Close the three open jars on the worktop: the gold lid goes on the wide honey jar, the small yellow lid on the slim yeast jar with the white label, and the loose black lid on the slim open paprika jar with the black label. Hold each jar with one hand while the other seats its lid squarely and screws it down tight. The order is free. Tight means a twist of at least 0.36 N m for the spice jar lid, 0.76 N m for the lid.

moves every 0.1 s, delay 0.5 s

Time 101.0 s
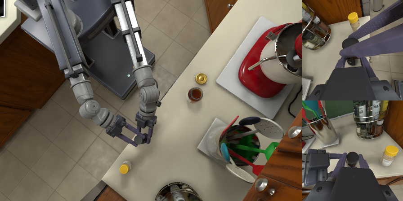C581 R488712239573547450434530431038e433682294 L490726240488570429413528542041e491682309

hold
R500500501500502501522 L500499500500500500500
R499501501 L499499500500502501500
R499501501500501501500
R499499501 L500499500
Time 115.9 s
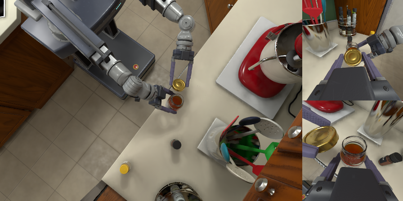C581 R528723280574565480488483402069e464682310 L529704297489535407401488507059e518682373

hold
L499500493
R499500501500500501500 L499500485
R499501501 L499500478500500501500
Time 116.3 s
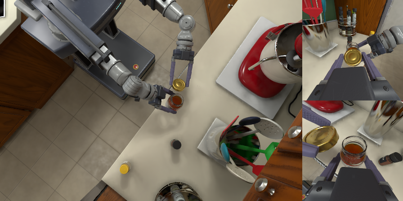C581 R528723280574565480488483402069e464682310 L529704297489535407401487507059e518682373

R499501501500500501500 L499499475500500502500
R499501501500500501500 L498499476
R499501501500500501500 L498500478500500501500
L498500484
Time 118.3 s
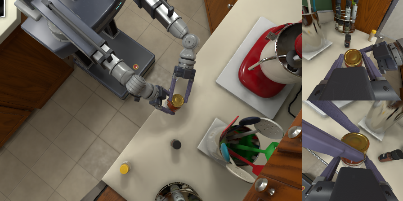C581 R526727279565572477490478403069e466682311 L528710281482544412403476508059e523682356

L500499500500500500500
R500498501 L500500501
R500497501500499499500
L499500501500500499500
R500498501501497499500 L499501501500503498500
R500498502503493499500 L499501501500508496500
R501499503505488499500 L499502500500513494500
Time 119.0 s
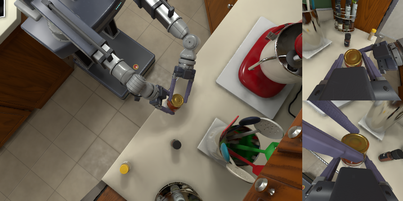C581 R526728280565573476490477403069e467682311 L527710282481545413403476508059e523682355

R501499503506484499500 L499502500499516493500
R502499504506483499500 L499502501499517493500
R501499504506482500500 L499502501499518494500
R500498504506482500500 L498502501498519494500
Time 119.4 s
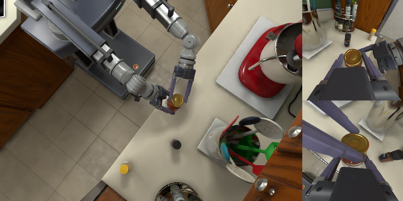C581 R526727280565572477491478403069e467682310 L528710282481545413403476508059e523682355

R500498503505481500500 L498502501498519494500
R500498503505481500500 L499502501498519494500
R499498503505482501500 L499502501498519495500
R498498502505482501500 L499502501498520495500
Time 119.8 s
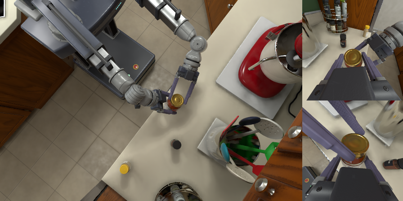C581 R527728281568573496511485402069e467682301 L527711282467545417405484529059e531682352

R498498502504481501500 L499502501497519495500
R498498502504481502500 L499502501497519495500
R498497502504481502500 L499502501497519496500
R498497502504481503500 L499502501497520496500
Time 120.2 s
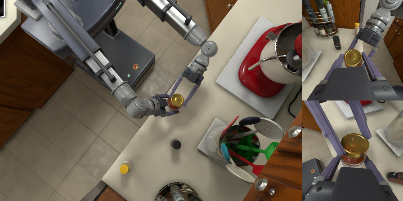C581 R527728282565573519536492407069e470682289 L527711282450545426415492552059e540682346

R497497501504481503500 L499502501496519496500
R497497501503482503500 L499502501496519496500
R497497501503483503500 L499502501496518496500
R497497501503484503500 L500501502496517497500
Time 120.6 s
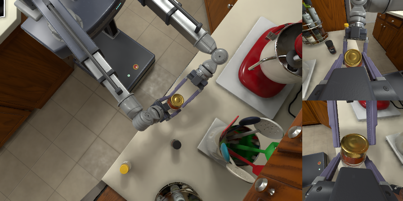C581 R527728282556574539559498419069e476682278 L526711282435545439431498573059e550682338

R498497501503485503500 L500501502496514497500
R498497501502489502500 L500501501497510498512
L500501501
hold
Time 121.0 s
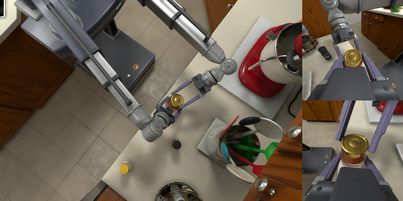C581 R526728283541574554577504437069e485682268 L526711282423545456452504588059e557682328

R498497501501500500500
hold
hold
R500498500500503499500 L499500501501497500500
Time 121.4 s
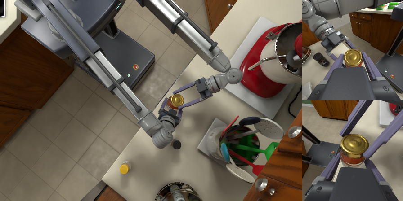C581 R526728283526573563588509454069e493682263 L526711283416545470471509595059e561682320

R501499500499509498500 L500500501502491501500
R501499501498515497500 L500499501503486501500
R501499501497518497500 L500499501504482502500
R501498501497519496500 L499498500504481502500
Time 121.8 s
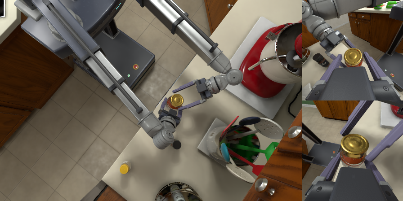C581 R525728283525573564589509455069e494682262 L526711283416546471472510595071e561682320

R501498500497520496500 L500498500504480502500
R500499500497520497500 L500499500503481503500
R500499499497519497500 L500499500503481503500
R500498499496519498500 L500499500503480503500
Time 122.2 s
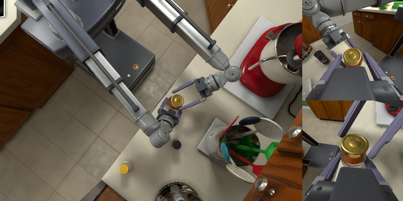C581 R526728283533573560583507445069e489682264 L526712283419546463462507592071e559682324

R500498499496519498500 L500498500503480503500
R500498500496519498500 L500498500503480503500
R500498499496519498500 L501499500502481504500
R500498499495519498500 L501499500502481504500
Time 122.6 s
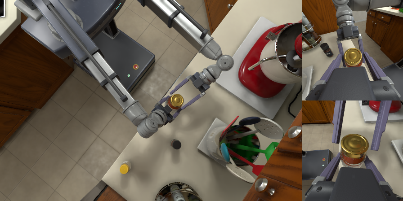C581 R527728283551573545566501424069e479682274 L526711282430546446439501579071e553682334

R499498499495519499500 L501499501502481505500
R498498499495519499500 L500498501502481505500
R498497498494519499500 L500498501502481505500
R498497498494518500500 L500499500502482506500
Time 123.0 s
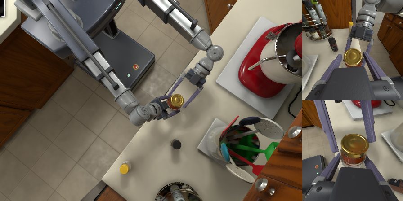C581 R527728282563573526543495410069e472682285 L527711282445547430420494559071e543682344

R497497498494517500500 L501499500502482507500
R497497497494516500500 L501498500501484506500
R497497498493514501500 L501498501500486506500
R498497499495510501500 L500499501500490505500
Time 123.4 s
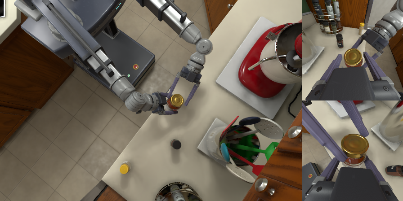C581 R527728281568573503517488402069e467682298 L527711282463546420407487535071e533682351

hold
hold
R500499500500500500500
L500499501500500500460
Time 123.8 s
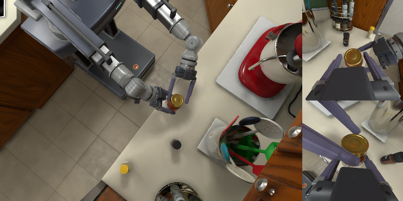C581 R526727280567572483496481402069e466682309 L527711282477546414403479514071e524682355

R499498501 L500499501500500500460
R499498501 L500499501500500500460
hold
L499499500499500500460
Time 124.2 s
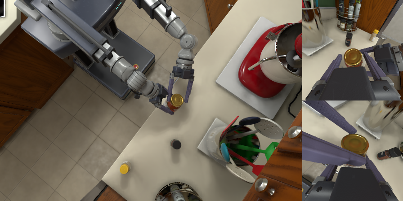C581 R525727279564572471484475404069e467682314 L527711282485546412404473503071e521682356

L500499500499500500490
R499499501501497500500 L500499500499503498490
R501500503503492499500 L500500501499508496490
R502500503506487499500 L500500500499513494500
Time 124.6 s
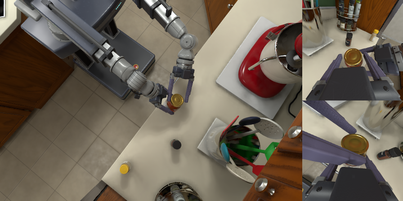C581 R525727279564571471484475404069e467682314 L528711282485546412404473503065e521682356

R502501504506484499500 L500500500498516493500
R501500504506482500500 L499500500498518493500
R501499504506481500500 L499500501497519493500
R501499504506480500500 L499500501497519494500
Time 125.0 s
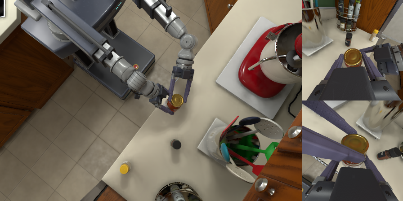C581 R525727279564572472486476404069e467682313 L527711282484546413404474504058e521682356

R500499503505480501500 L499500500497519494500
R500499503505481501500 L499499500497519495500
R499499503505481502500 L499499501497520495500
R499499503505481502500 L499499501497520495500
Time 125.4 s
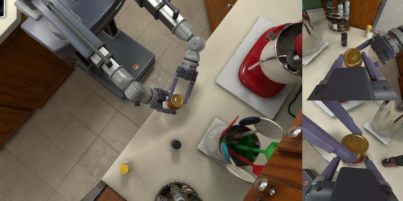C581 R526727280568572489502483402069e466682304 L527711282472546416404481521058e529682353

R499498502504480502500 L499499501496520496500
R499498502504480502500 L500499501496519496500
R498498502504480503500 L499499501496519496500
R498498502504481503500 L499499501496520497500
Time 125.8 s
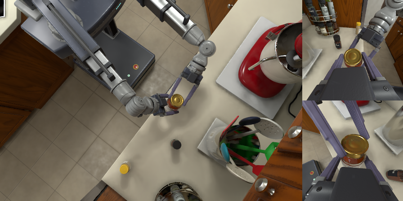C581 R527728281567573516532491406069e469682291 L527711282453546425413491549058e539682347

R498498502504481503500 L499499501496520497500
R497498502503482503500 L499499502496519497500
R497498502503482503500 L499499502495517497500
R497497502503483503500 L499499503496516497500
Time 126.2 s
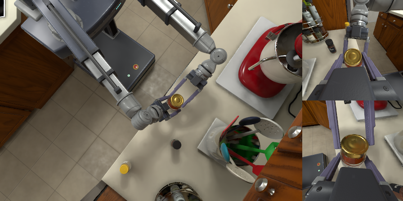C581 R527728282559573535554497416069e475682278 L526711282438547437427497569058e549682339

R497497502503484503500 L499499503496515498500
R498497502502488502500 L499499502497512498500
L497499501498508499500
L497499501
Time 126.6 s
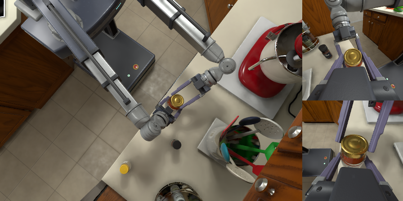C581 R527728282544573552574503433069e483682269 L526712282425547454449503586058e556682329

hold
hold
R500498502500498501500 L498499501499502499522
R501498502500500501500 L498499501499500500500
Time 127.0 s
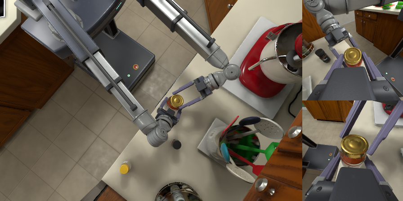C581 R526728282534573560583507445069e489682264 L527712282420547462461507592059e560682324

L498499501500500500500
L501500501
R501499500500501500500 L512499506
L524499514499499500500
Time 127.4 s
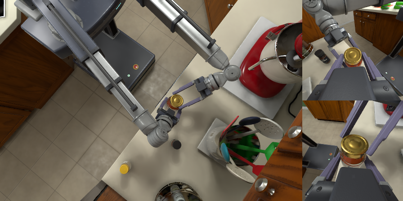C581 R526728283533573560584507446069e489682264 L527712282419547464462507592058e560682324

R499498496500503499500 L522498524500495500500
R500497492500505499500 L512498531501491501500
R506495495501511498500 L503497534501489502500
R515494503502517497500 L502497533501489502500
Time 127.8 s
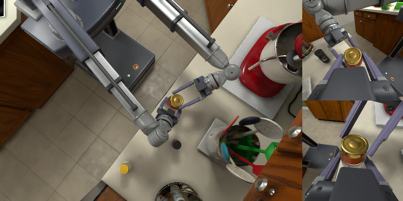C581 R526728283533572561584507446069e489682264 L526711283420547463462506592061e559682324

R522493510502520497500 L501498529501489501500
R524493512502520497500 L500498526501490501500
R525493512501520496500 L497498523500492501500
R524493512501520496500 L495498521500493501500
